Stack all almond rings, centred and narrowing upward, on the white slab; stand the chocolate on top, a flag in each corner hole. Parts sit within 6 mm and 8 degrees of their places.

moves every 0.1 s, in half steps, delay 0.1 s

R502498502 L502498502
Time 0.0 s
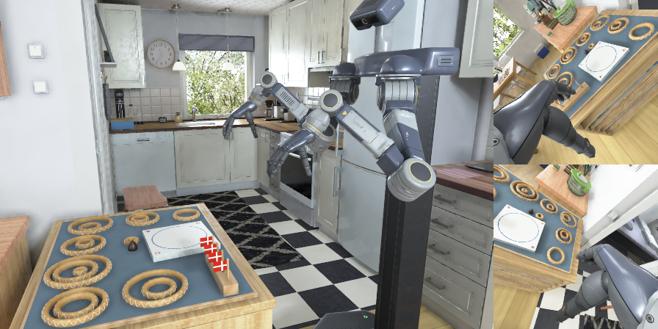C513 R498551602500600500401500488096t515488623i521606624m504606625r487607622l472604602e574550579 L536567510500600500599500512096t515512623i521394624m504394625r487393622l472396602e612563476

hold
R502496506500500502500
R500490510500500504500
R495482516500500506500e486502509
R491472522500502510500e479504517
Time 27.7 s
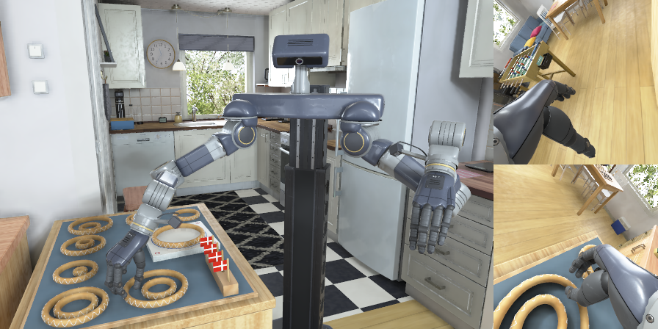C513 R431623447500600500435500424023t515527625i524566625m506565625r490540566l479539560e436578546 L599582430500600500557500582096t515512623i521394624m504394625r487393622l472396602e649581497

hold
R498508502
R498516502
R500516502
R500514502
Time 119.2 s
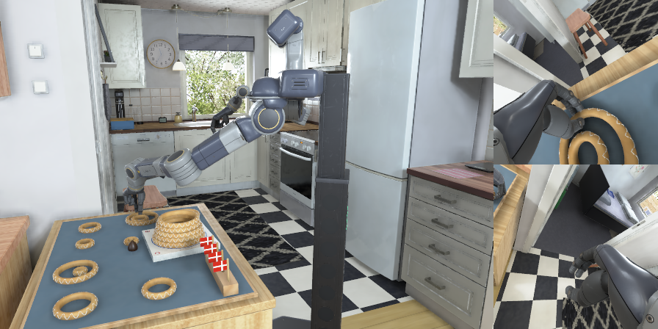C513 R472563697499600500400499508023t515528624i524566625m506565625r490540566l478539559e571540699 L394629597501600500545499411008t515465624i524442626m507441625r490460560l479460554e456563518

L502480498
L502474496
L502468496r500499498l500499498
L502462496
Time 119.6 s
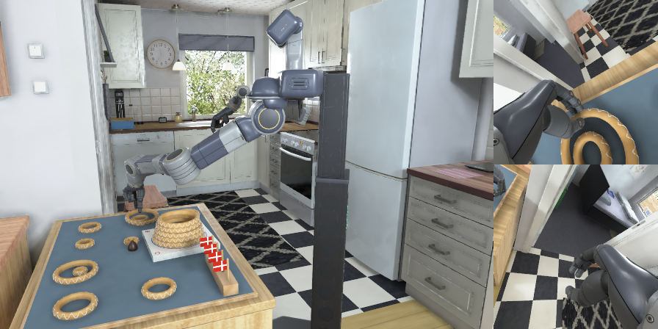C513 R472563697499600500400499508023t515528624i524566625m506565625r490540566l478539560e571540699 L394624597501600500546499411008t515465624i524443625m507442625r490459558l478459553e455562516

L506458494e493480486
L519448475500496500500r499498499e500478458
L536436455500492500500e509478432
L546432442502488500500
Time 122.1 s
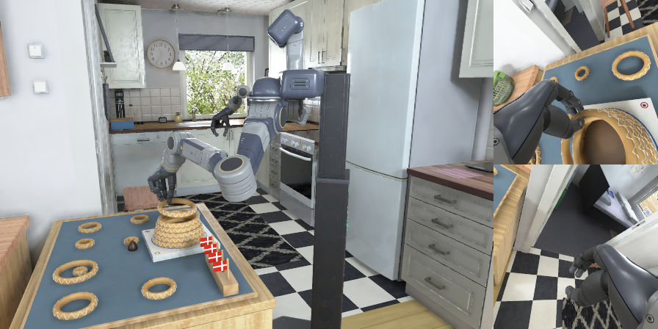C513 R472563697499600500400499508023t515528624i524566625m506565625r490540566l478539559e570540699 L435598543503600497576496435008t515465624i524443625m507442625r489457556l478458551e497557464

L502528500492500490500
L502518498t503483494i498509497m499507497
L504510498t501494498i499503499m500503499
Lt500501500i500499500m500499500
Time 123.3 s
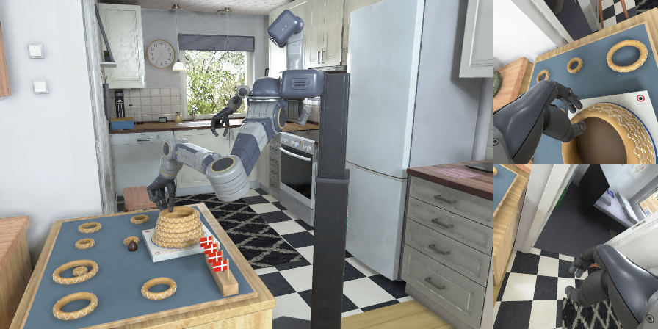C513 R472563697499600500400499508023t515528624i524566625m506565625r490540566l478539559e570540699 L435605543510599492575487436022t515472624i524435626m507435625r490459560l478460555e493558465

Ll500500502
Lr500500502
Lr500500502
Ll501500501
L502496500r500501501
L500486500
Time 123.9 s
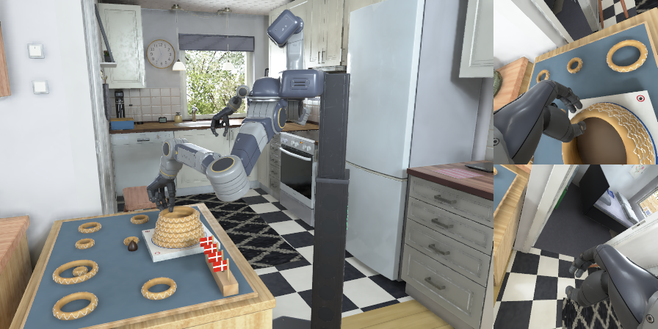C513 R472563697499600500400499508023t515528624i524566625m506565625r490540566l478539559e570540699 L435605543510599492575487436023t515472624i524434626m507435625r490459565l478461559e493558465

L496474498
L481464481502496504500e496478492
L460462460504490506500
L440476442506486506500
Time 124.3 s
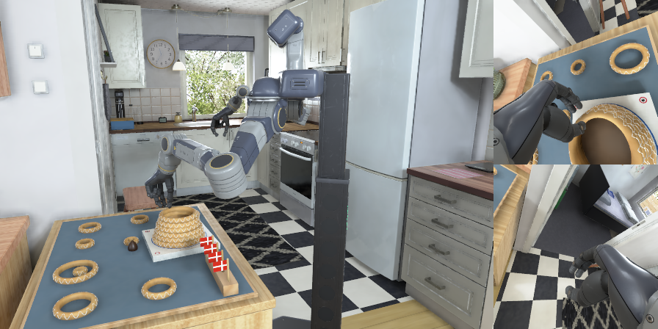C513 R472563697499600500400499508023t515528624i524566625m506565625r490540566l478539559e571540699 L433600542509599492576488436023t515472624i524434626m507435625r490460566l479461559e492555465

L429494431506484508500
L425512429504482508500e508506498
L425526429504482508500e504510502
L425532429504482508500e500514506
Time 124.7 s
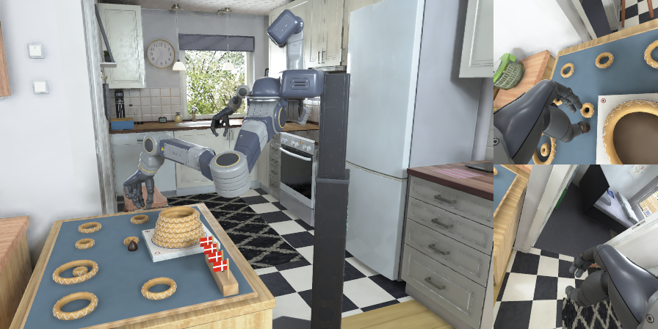C513 R472563697499600500400499508023t515528624i524566625m506565625r490540566l478539559e571540699 L417598528505600497584494446023t515472624i524434626m507435625r490460566l479461559e494555463

L427534431504482508500e492516512
L427534433504482506500e481512513
L427534433502482502500e469506517
L427536433500484502500e461502521
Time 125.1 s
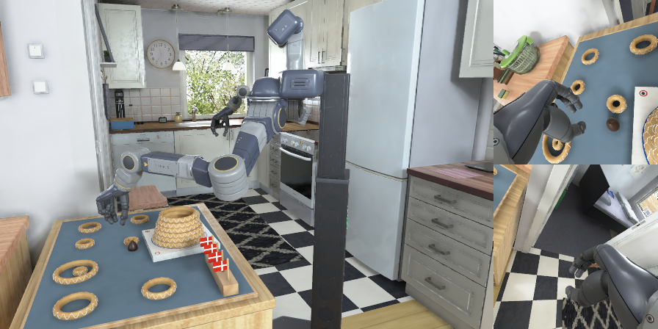C513 R472563697499600500400499508023t515528624i524566625m506565625r490540566l478539559e571540699 L400606513500600500591500458023t515472624i524434626m507434625r490460566l479461559e492558465

L427538433498484502500
L426538435498482502500
L426538437500482502500
L432536439500484500500
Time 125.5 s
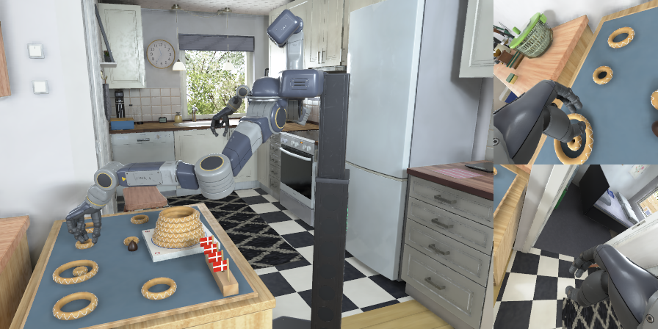C513 R472563697499600500400499508023t515528624i524566625m506565625r490540566l478539559e571540699 L385613499500600500595500468023t515472624i524434626m507434625r490460566l479461559e483558471

L442534446498486500500
L457524462498490502500
L475512479500494502500
L488504490
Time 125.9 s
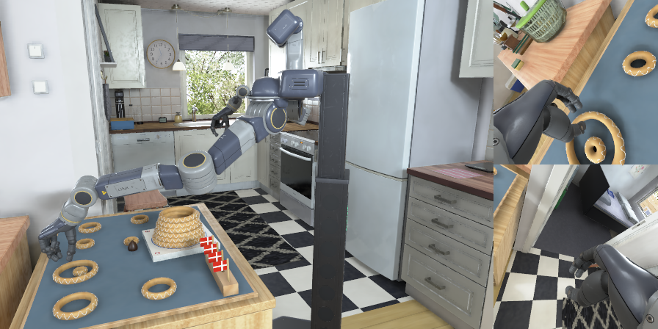C513 R472563697499600500400499508023t515528624i524566625m506565625r490540566l478539559e571540699 L370622486501600500598499480023t515472624i524434626m507434625r490460566l479461559e471558480

L498500498
hold
hold
L502506500498498500500
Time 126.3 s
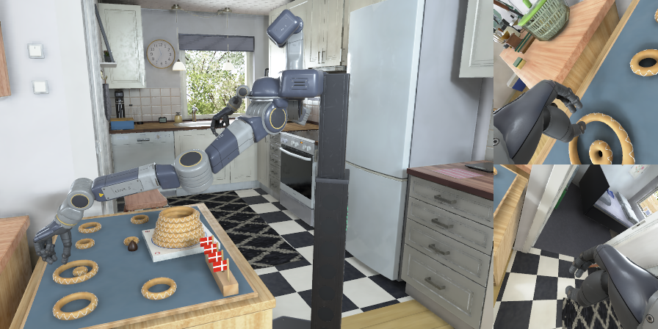C513 R472563697499600500400499508023t515528624i524566625m506565625r490540566l478539559e571540699 L368623485500600501598500481023t515472624i524434626m507434625r490460566l479461559e469557482

L502514500
L504520500
L504520500
L502518500
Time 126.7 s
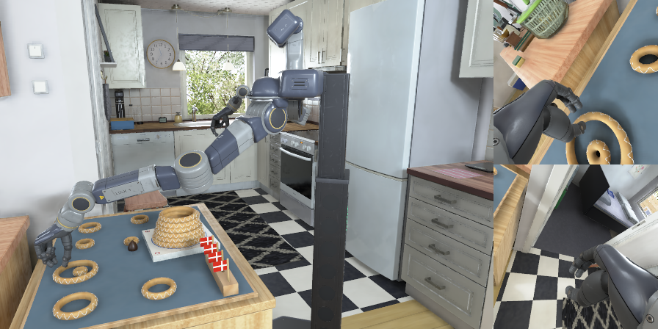C513 R472563697499600500400499508023t515528624i524566625m506565625r490540566l478539559e571540699 L368625485500600500598500482023t515472624i524434626m507434625r490460566l479461559e469558483

L502516500
hold
L502500500
Lt501496500i500505500m500503500
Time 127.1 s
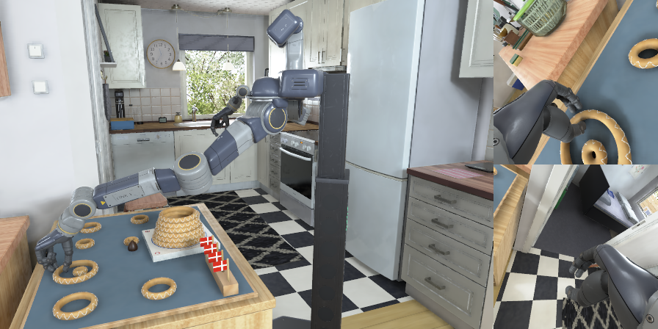C513 R472563697499600500400499508023t515528624i524566625m506565625r490540566l478539559e571540699 L368629485500600500598500482023t515472624i524435626m507434625r490460566l479461559e468560485

Lt500495500m500504500
Lt500495500i500506500m500504501
Lt500495500i500507499m500504500
Lt500496500i500507499m500505500
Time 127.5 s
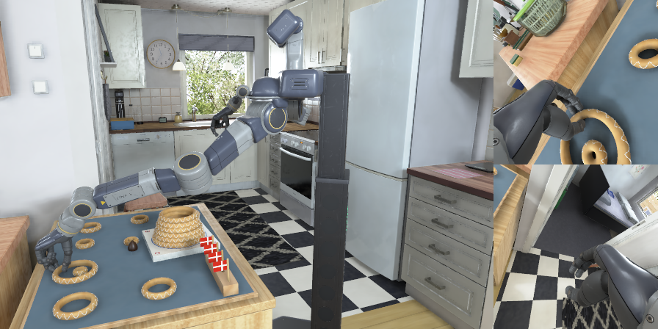C513 R472563697499600500400499508023t515528624i524566625m506565625r490540566l478539559e571540699 L368629485500600500598500482015t515468624i524438626m507438625r490460566l479461559e468560485

Lt500499500i500503500m500501500
Lt501491497i499504498m499504498r500500499
Lt502483494i498507497m499507496r500500497l500500497
Lt503477491i497510496m499510495
Lr500500497l501500497
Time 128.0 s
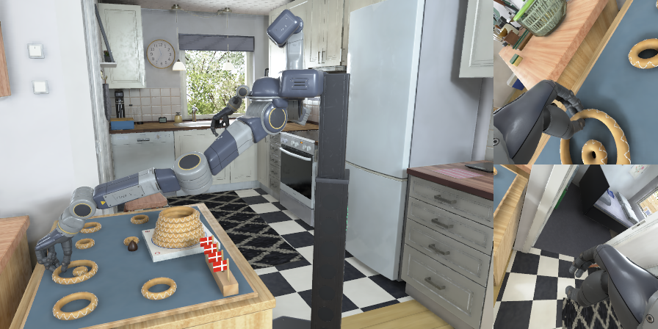C513 R472563697499600500400499508023t515528624i524566625m506565625r490540566l478539559e571540699 L368629485500600500598500482010t515466624i524442625m506440625r490460565l479461559e468560485

Li498511496m499510496r500500497l501499498
L502496500i498512496l501499498
L502492500r500500497l500500498
L502486500l500500498
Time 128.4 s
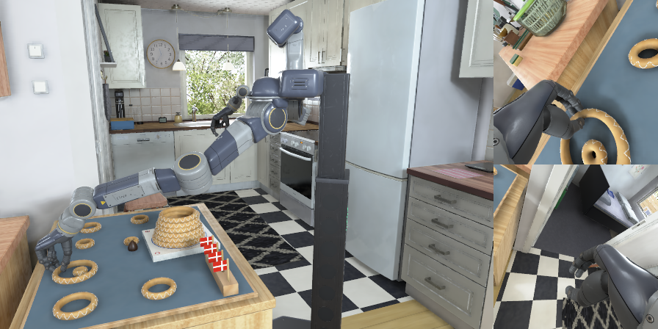C513 R472563697499600500400499508023t515528624i524566625m506565625r490540566l478539559e571540699 L368629485500600500598500482009t515465624i524442625m506440625r490460561l479460555e468560485

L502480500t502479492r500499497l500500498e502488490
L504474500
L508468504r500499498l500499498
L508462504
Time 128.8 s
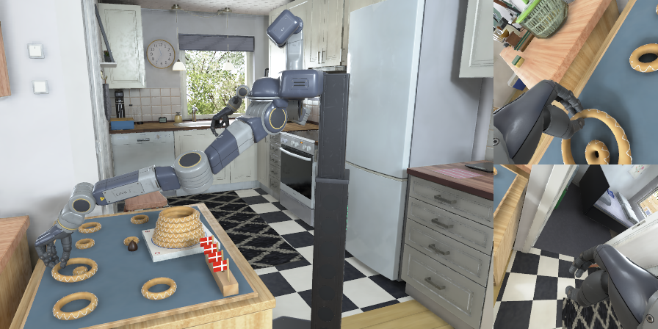C513 R472563697499600500400499508023t515528624i524566625m506565625r490540566l478539559e571540699 L368625485500600500598500482008t515465624i523442626m505441625r490459558l479460553e469558482

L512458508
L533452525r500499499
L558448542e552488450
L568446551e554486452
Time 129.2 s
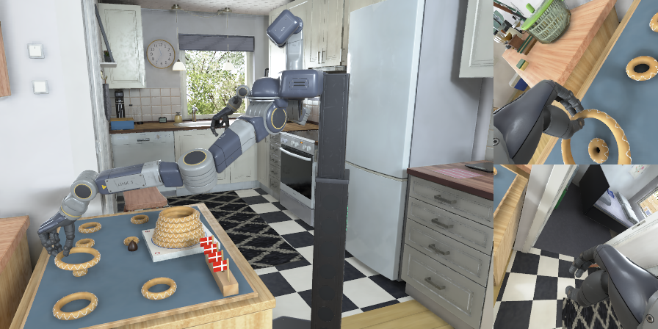C513 R472563697499600500400499508023t515528624i524566625m506565625r490540566l478539559e571540699 L372616488500600500598500482008t514465624i523443626m505441625r490459557l478459551e474556476

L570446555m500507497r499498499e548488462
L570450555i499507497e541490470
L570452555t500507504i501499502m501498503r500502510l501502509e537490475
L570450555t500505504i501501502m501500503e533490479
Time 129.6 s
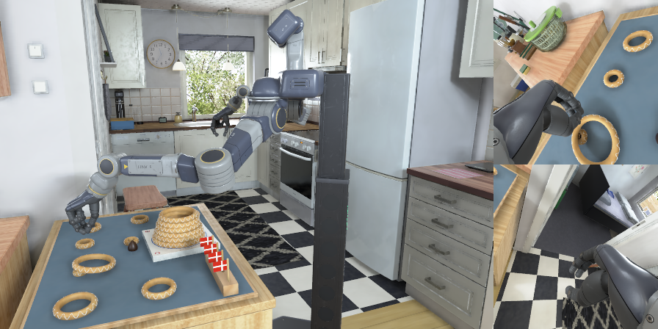C513 R472563697499600500400499508023t515528624i524566625m506565625r490540566l478539559e571540699 L387605500499600499598501482000t515454621i523447624m505448622r490457556l478459551e486553467

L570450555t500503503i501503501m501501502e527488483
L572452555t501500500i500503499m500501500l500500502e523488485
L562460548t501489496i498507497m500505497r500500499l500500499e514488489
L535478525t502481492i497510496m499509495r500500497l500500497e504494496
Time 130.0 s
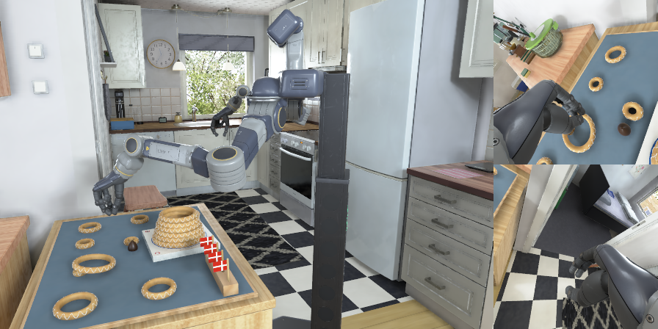C513 R472563697499600500400499508023t515528624i524566625m506565625r490540566l478539559e571540699 L402594512499600499598501482000t515459624i524449626m506448625r490460566l479461560e493551462

Lt502481493l501500497
Lt501491497i499505498m500504498r500500497l501499497
L500500498500500500500t501497499i500502499m500501500l501500498
L496504492t501502500i500498500m500497501r500500499l501500500
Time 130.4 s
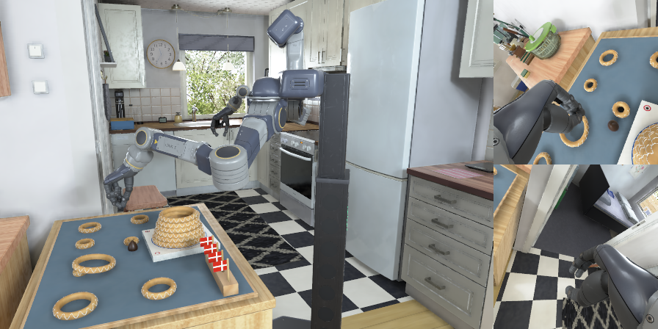C513 R472563697499600500400499508023t515528624i524566625m506565625r490540566l478539560e570540699 L406591515500600500598500482000t515456623i523450625m506449624r490460563l479461557e494550462

L487512485502498500500t500510500i501490501m500490501r500500502l500500502
L471524473502496500500t500515501i501489500m500486501r500499504l500500504
L456536460500494500500i500487500l500500502
L446546452500492500500m500494500r500500502l500500502
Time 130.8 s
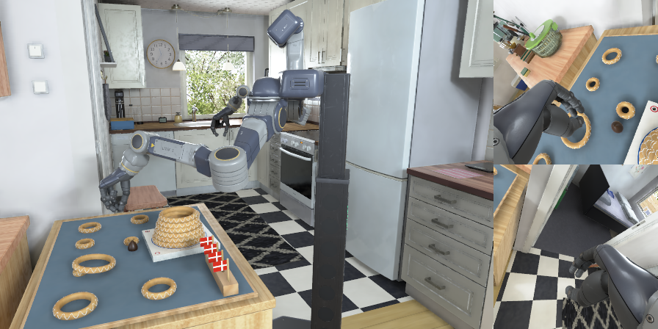C513 R472563697499600500400499508023t515528624i524566625m506565625r490540566l478539559e571540699 L403594512500600500599500484009t515465624i524442626m506440625r490460564l479461558e493552462

L440552448500492500500i499496500e473510517
L440556448500492502500e469510519
L442556450500492502500e467514523
L448552454500494502500e467514525
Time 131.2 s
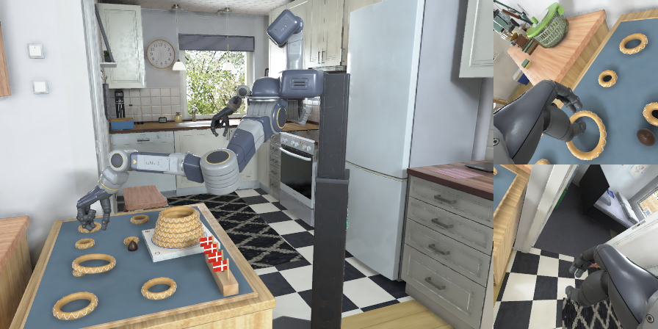C513 R472563697499600500400499508023t515528624i524566625m506565625r490540566l478539559e571540699 L389606501501600500599500490023t515472625i524434626m506434625r490460566l479461560e487554466

L456546458500494502500e469510525
L469534471
L483520483498498502500
L494508492
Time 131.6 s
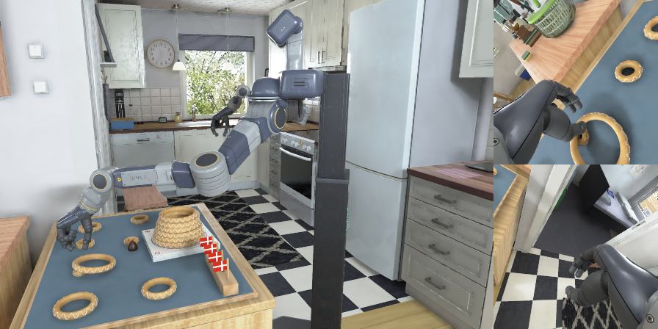C513 R472563697499600500400499508023t515528624i524566625m506565625r490540566l478539559e571540699 L380616492501600501600500494023t515472625i524434625m506434625r490460566l479461560e481557471

hold
L502496500500498500500
hold
hold
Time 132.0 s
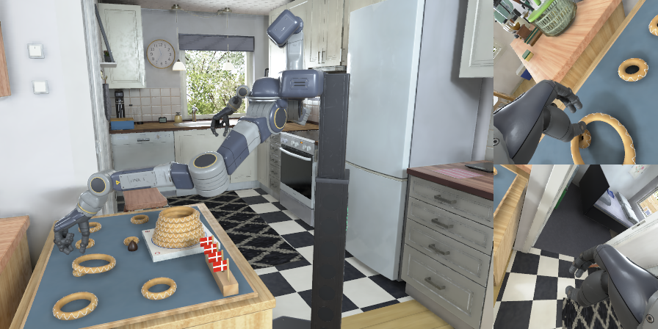C513 R472563697499600500400499508023t515528624i524566625m506565625r490540566l478539559e571540699 L378618491500600500600500494023t515472625i524434625m506434625r490460566l479461560e480557472

hold
hold
L502498500
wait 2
L504506502494500506500
L504514506488500510500
L506522508484502511500
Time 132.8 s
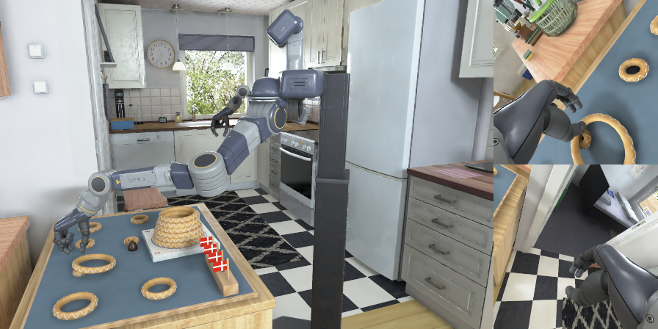C513 R472563697499600500400499508023t515528624i524566625m506565625r490540566l478539560e571540699 L378618491498600498600502495023t515472625i524434625m506434625r490460566l479461560e481557472

L508524506481502513500
L506522502
L502518500
L500516498
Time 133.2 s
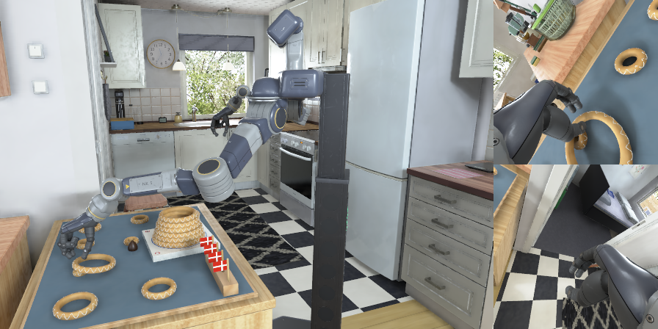C513 R472563697499600500400499508023t515528624i524566625m506565625r490540566l478539559e571540699 L379623492491599487599509493023t515472625i524434625m506434625r490460566l479461560e483561472

L500514498
L500508498
hold
hold
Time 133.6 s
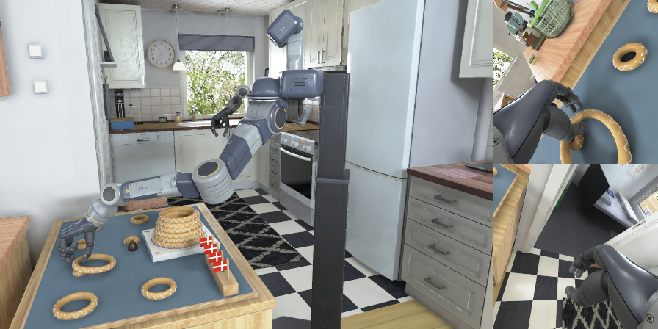C513 R472563697499600500400499508023t515528624i524566625m506565625r490540566l478539559e571540699 L378626492491599487599508493023t515472625i524434625m506434625r490460566l479461560e483562473

Lt500494500i500505500m500504500
Lt500493500m500505500
Lt500493500i500506500m500505500
Lt500494500i500506500m500505500
Lt500498500i500504500m500505500
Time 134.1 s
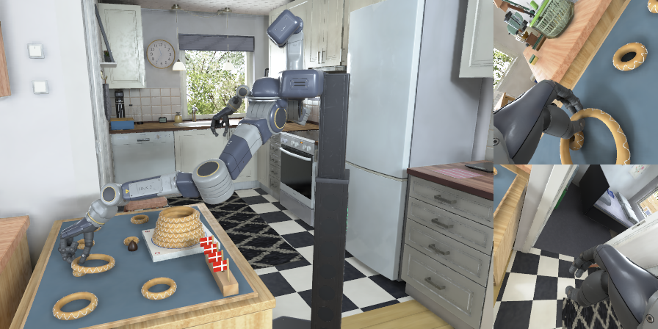C513 R472563697499600500400499508023t515528624i524566625m506565625r490540566l478539559e571540699 L378626492491599487599509493014t515467625i524439626m506438625r490460566l479461560e483562473

Lt500497499i500502499m500501499
Lt501488496i499505498m500504498r500500499l500500499
Lt502480493i498508497m499507496r500500497l500500497
Lt503476490i498512496m499510495
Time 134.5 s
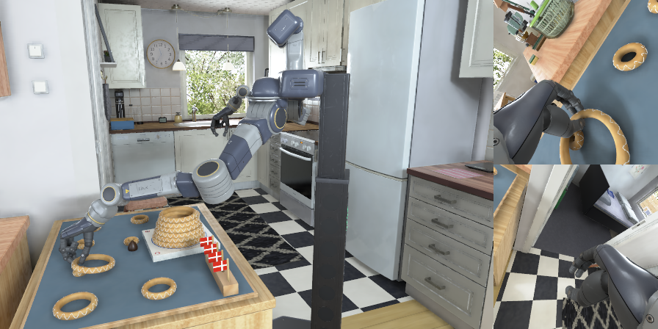C513 R472563697499600500400499508023t515528624i524566625m506565625r490540566l478539559e571540699 L378626492491599487599509493010t515466625i524441626m506440625r490460566l479461560e483562473

Lr500500497l501500497
Li498512495m500511495r500500497l501499498
L502494500r500500497l501499498
L502488500r500500497l500500498
